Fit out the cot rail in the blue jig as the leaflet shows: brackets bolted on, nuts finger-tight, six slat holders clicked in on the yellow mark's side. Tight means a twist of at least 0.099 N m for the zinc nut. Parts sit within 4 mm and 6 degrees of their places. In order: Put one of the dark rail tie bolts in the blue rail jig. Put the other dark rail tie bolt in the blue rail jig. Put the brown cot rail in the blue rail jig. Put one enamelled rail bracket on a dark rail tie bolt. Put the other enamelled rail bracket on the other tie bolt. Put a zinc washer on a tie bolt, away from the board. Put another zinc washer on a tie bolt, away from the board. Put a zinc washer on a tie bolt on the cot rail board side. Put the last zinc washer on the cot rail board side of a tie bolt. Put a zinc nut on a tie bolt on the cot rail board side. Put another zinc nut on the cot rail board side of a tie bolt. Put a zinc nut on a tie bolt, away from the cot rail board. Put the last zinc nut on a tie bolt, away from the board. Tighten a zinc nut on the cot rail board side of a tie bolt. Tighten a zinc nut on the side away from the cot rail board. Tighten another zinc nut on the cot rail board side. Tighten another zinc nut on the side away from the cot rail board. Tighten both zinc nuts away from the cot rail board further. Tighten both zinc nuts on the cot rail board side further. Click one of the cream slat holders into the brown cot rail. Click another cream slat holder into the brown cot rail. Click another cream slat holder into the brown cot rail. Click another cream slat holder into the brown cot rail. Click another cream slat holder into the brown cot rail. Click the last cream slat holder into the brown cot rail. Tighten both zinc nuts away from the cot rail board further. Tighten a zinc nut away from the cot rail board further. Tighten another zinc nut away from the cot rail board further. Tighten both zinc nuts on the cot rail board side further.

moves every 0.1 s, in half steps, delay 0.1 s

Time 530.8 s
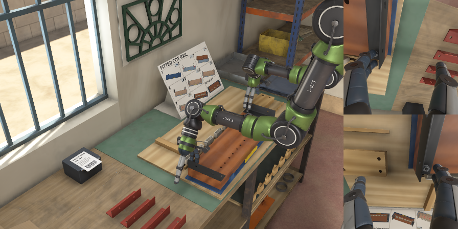C533 R598732644500600500450500414126t500414640i512575646m488576646e655663574 L510732515499600500450500413126t500586640i512436649m488442647e590664482

Li500490497
Lm500501500
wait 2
Ri500497500
Ri500496500
Ri500496500
Ri500494500
Ri500493501
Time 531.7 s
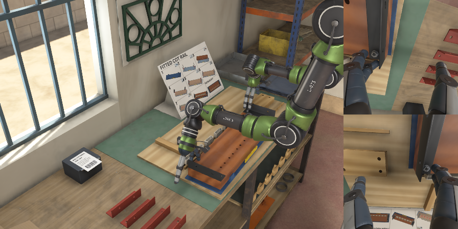C533 R598732644500600500450500414126t500414640i512571647m488576646e655663574 L510732515499600500450500414126t500586640i512424646m488446647e590664482

Ri500492501
Ri500492500
Ri500492500
Ri500493499
Ri500494499
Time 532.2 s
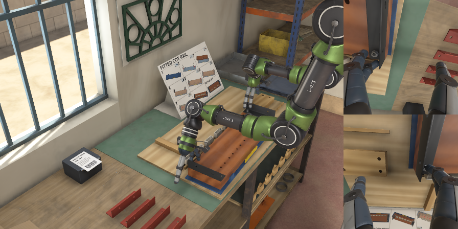C533 R598732644500600500450500414126t500414640i512559647m488576646e655663574 L510732515499600500450500413126t500586640i512424646m488446647e590664482

hold
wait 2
R496504502500488502500 L506504497500488498500
R489510505500478502500 L513510493500478498500
R485514506500468500500 L517514492500468498500
R485516506500466500500 L517516492500466500500
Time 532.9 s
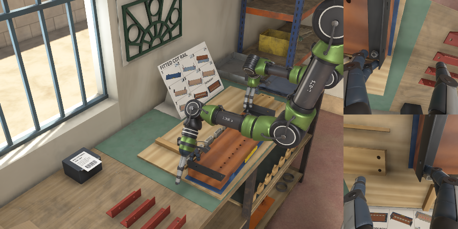C533 R597733644500600500454500411126t500414640i512554647m488576646e655663574 L511733515500600500454500411126t500586640i512424646m488446647e590664482

R487520505500474500500 L513520493500474500500
R494522501500484502500 L509522495500484500500
R498516500 L506518497
Ri500501500
Lm500501500
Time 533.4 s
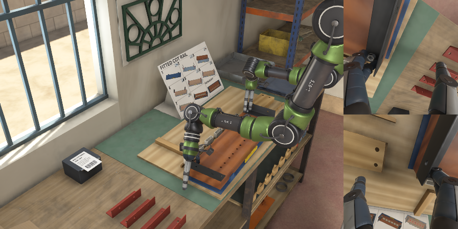C533 R594737645500600499470499405126t500414640i512553646m488576646e655663575 L513737514500600500470500405126t500586640i512424646m488445646e589664483

R500504498502500500500i500502501 Lm500502500
Ri500503501 Lm500502501
Ri500504501
Ri500504501 Li500505500m500495502
Li500506501m500496502
Ri500504500 Li500507501m500496502
